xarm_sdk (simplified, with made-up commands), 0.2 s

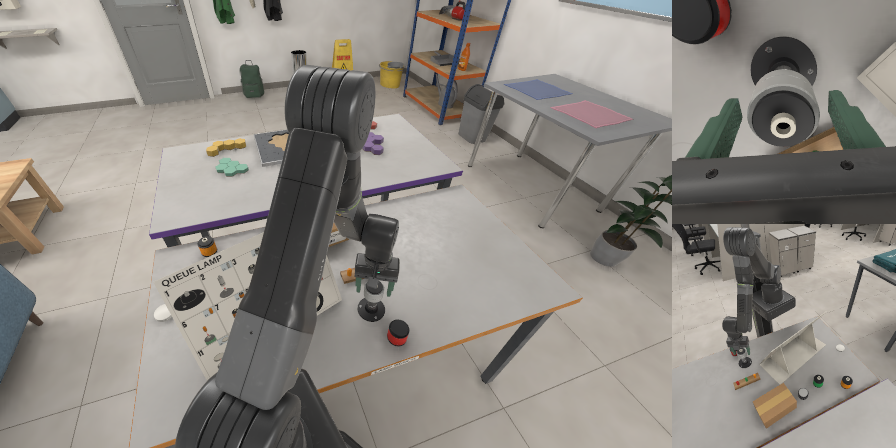R 283 -404 104, 0 0 -100, 65 76 0, 74. Base. Head -31 43. Camera -98 -46 834, 62 -38 -68, -52 -85 0
arm.set_servo_cartesian([283.2, -403.9, 104.3, -179.9, -0.2, 139.1])
arm.set_gripper_position(574)
base.move(0.0, 0.0, 0.0)
head.move(-31.5, 42.9)

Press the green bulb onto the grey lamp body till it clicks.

arm.set_servo_cartesian([283.4, -403.4, 119.5, -179.9, -0.2, 147.1])
base.move(-0.3, -0.2, 0.0)
